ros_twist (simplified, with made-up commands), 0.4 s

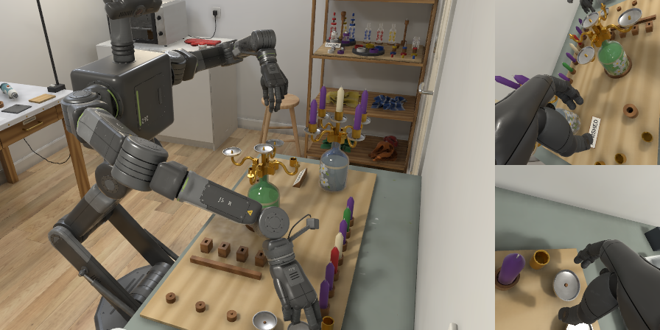R 665 -392 829, -1 0 -100, 76 -65 0, 74, tips 15 2 124, 23 91 126, 7 91 126, -10 40 66, -22 40 59. L 381 257 1056, 0 0 -100, -64 76 0, 47, tips 14 -16 124, 24 -78 125, 6 -77 125, -10 -40 66, -21 -39 60. Base. Camera 805 -1046 1571, -32 82 -48, 93 36 -2

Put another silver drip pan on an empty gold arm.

right_twist: {linear: {x: 0.002, y: -0.006, z: -0.032}, angular: {x: 0.00, y: 0.00, z: 0.00}}
right_gripper: {position: 0.074}
right_thumb: {thumb_x: 0.000, thumb_y: 0.000, thumb_z: 0.000}
right_index: {index_x: 0.000, index_y: 0.000, index_z: 0.000}
right_middle: {middle_x: 0.000, middle_y: 0.000, middle_z: 0.000}
right_ring: {ring_x: 0.000, ring_y: 0.000, ring_z: 0.000}
right_little: {little_x: 0.000, little_y: 0.000, little_z: 0.000}
left_twist: {linear: {x: 0.000, y: -0.001, z: 0.000}, angular: {x: 0.00, y: 0.00, z: 0.00}}
left_gripper: {position: 0.046}
left_thumb: {thumb_x: 0.000, thumb_y: 0.000, thumb_z: 0.000}
left_index: {index_x: 0.000, index_y: 0.000, index_z: 0.000}
left_middle: {middle_x: 0.000, middle_y: 0.000, middle_z: 0.000}
left_ring: {ring_x: 0.000, ring_y: 0.000, ring_z: 0.000}
left_little: {little_x: 0.000, little_y: 0.000, little_z: 0.000}
cmd_vel: {linear: {x: 0.000, y: 0.000}, angular: {z: 0.000}}
